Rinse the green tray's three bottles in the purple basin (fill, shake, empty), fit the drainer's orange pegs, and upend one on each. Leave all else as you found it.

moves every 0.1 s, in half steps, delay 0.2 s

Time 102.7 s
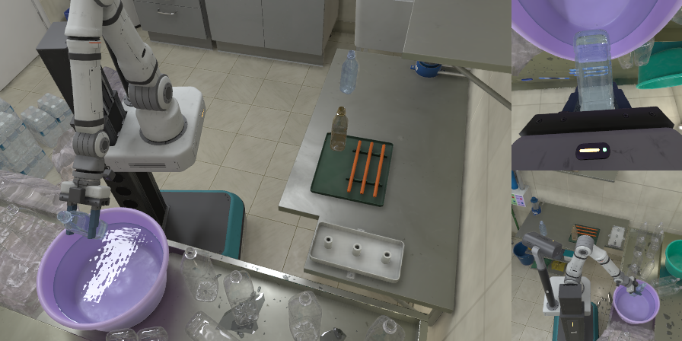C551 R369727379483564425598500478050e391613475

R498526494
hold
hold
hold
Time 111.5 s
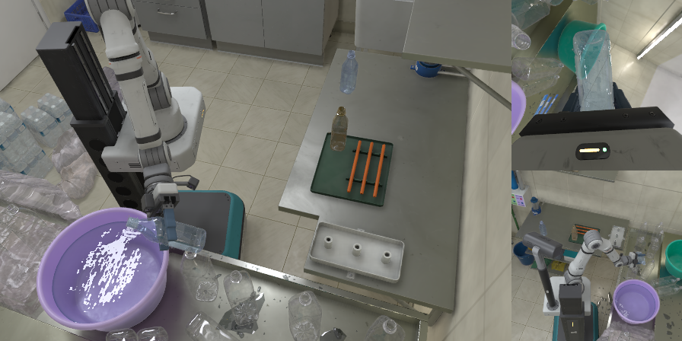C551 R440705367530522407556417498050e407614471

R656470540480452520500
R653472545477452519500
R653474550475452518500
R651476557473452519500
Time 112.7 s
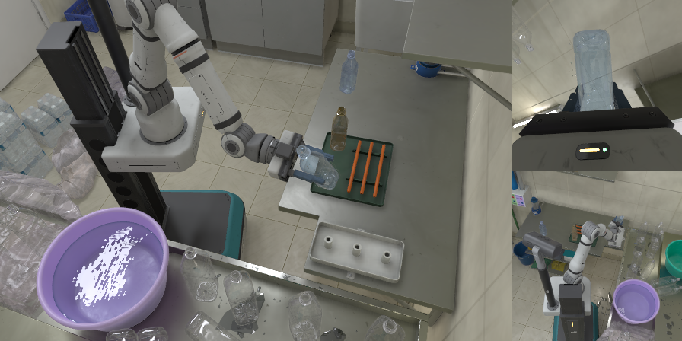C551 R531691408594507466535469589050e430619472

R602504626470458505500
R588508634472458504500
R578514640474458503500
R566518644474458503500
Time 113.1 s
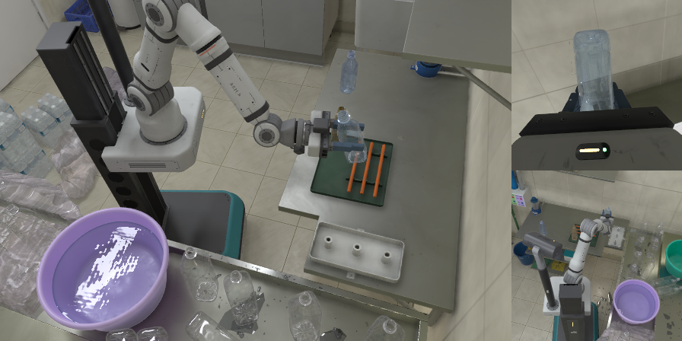C551 R553692434600506494507491599050e440622475

R556522650475460503500
R542528653479460501500
R531534653481462501500
R520538652482462503500
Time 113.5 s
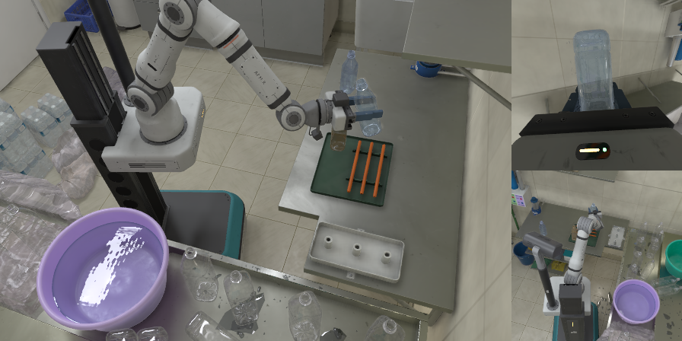C551 R565696465597509521478509597050e448625480

R510542654484464504500
R501548651491466505500
R494554650499470509500
R488558645502474512500
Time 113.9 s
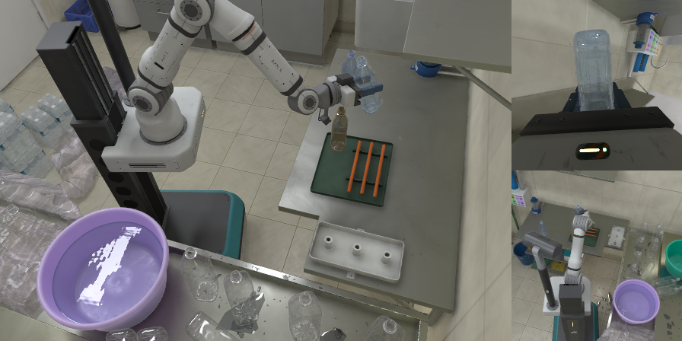C551 R567705498589515544454519587050e454627488

R480564642502476512500
R474572638502476512500
R472578632503476514500
R471588624502478516500
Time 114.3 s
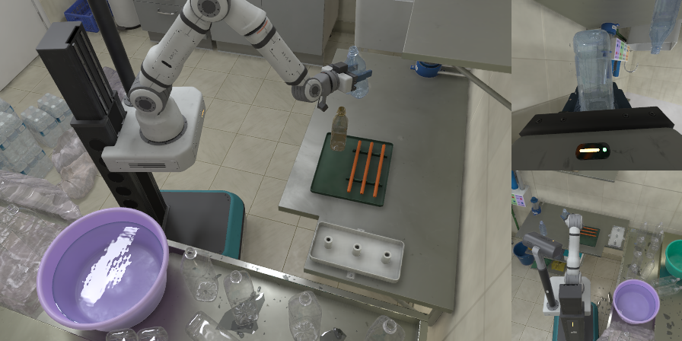C551 R564718528578521559438513577050e462632498

R472598613500480517500
R476610596500482517500
R482612577499484515500
R490598548498490511500
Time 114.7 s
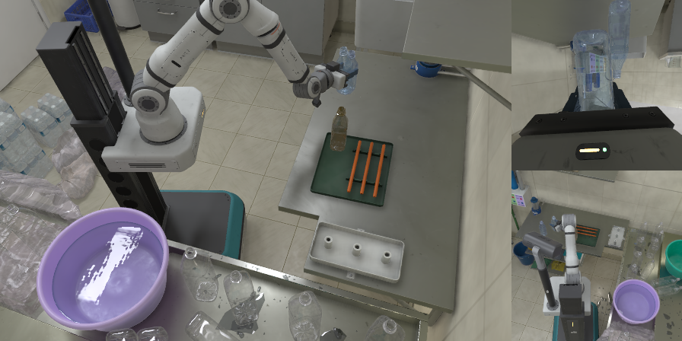C551 R558739553565529570426505567050e472642508

R496574525498496507500
R500550511500498504500
R501534504
R500524500
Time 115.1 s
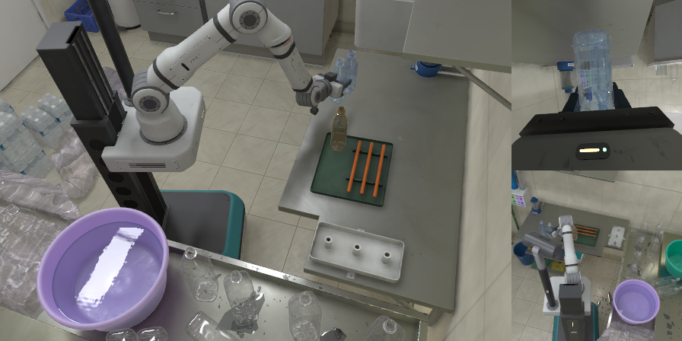C551 R557756560559534573422500563050e480653512

R499520498500500500516
hold
hold
R500500500
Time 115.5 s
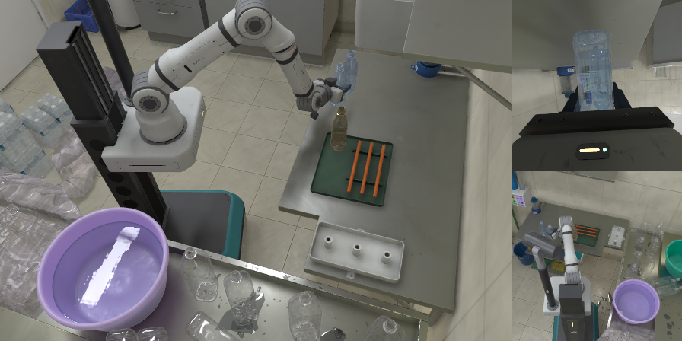C551 R557761560559534573422500563058e483656512

hold
hold
hold
R493486492
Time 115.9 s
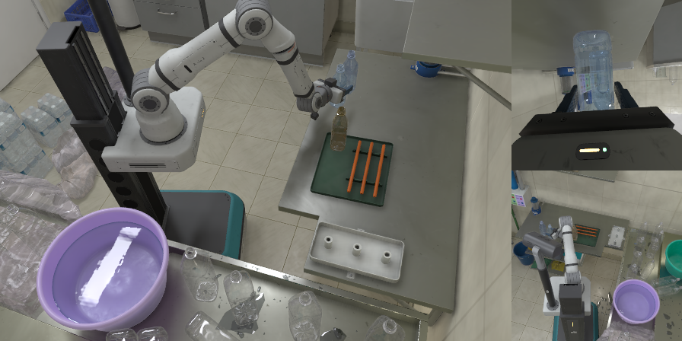C551 R557761560559534573422500563066e483656512

R486472484
R477450472
R469436462
R465428458500504500500
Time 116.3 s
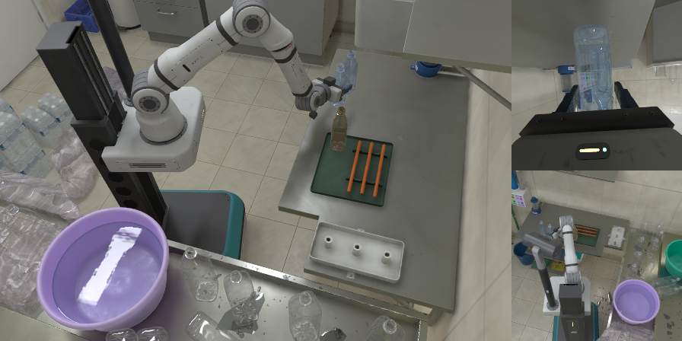C551 R554755557559534573422500563066e479651510

R465428451501510502500
R462432439505528502500
R459438424507550502500
R455456408504568505500
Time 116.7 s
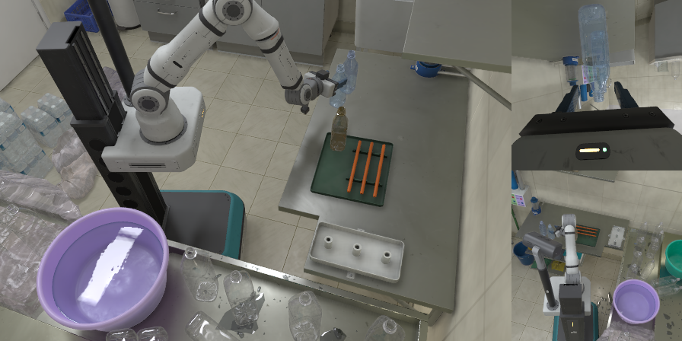C551 R547740546566533567429498570066e467636505

R455476395501578508500
R455496384497582510500
R458510381495580508500
R471528387493574511500
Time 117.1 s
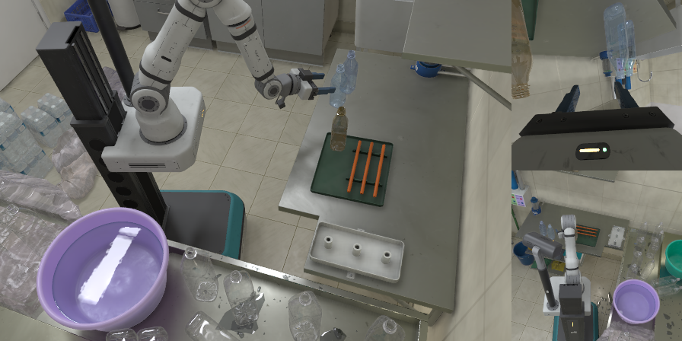C551 R537734524590537525475495597066e452625507

R486540399493566511500
R502540431495546510500
R513532465498528505500
R512516487
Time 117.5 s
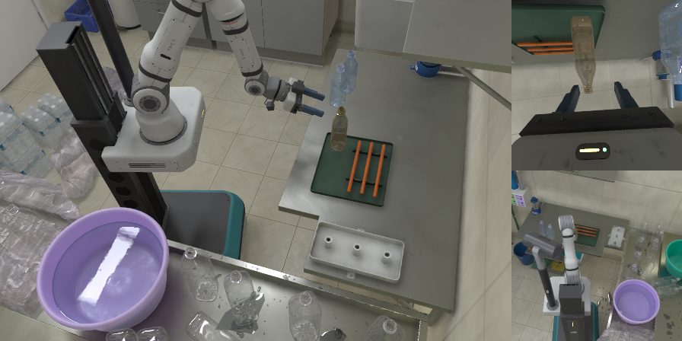C551 R533740504588543483519499598066e454626510

R505506496
hold
R500500500
hold
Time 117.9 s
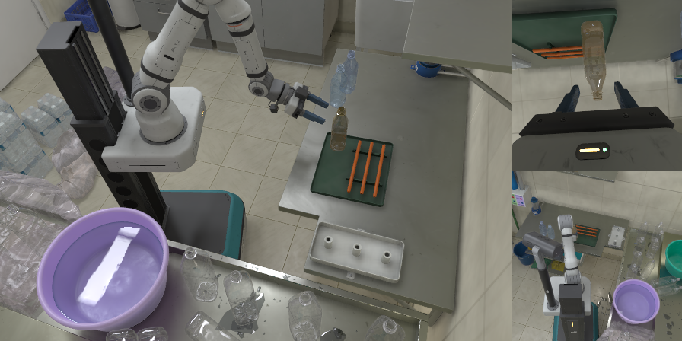C551 R535742502587544478525500597066e456628511

hold
R507508497500500500496
R518518496
R531530491500500500496
